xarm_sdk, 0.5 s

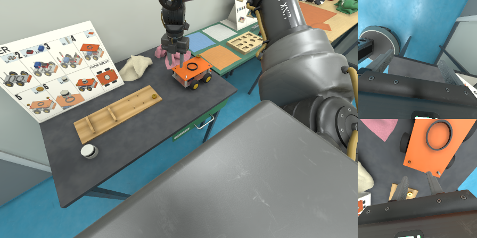R 587 -368 909, 0 -1 -100, -81 -58 1, 45. L 450 400 962, 0 0 -100, 100 9 0, 110. Base. Head -36 58. Camera 107 -40 1325, 43 -31 -84, -58 -81 0
right.set_servo_cartesian([586.6, -368.2, 909.0, 179.7, -0.1, -54.5])
right.set_gripper_position(346)
left.set_servo_cartesian([450.0, 400.3, 961.8, -179.8, 0.0, 95.0])
left.set_gripper_position(850)
base.move(0.0, 0.0, 0.0)
head.move(-35.8, 57.6)

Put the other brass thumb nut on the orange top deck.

right.set_servo_cartesian([576.6, -308.2, 894.4, 180.0, 0.0, 0.7])
left.set_servo_cartesian([449.9, 400.1, 961.7, -179.8, 0.0, 95.0])
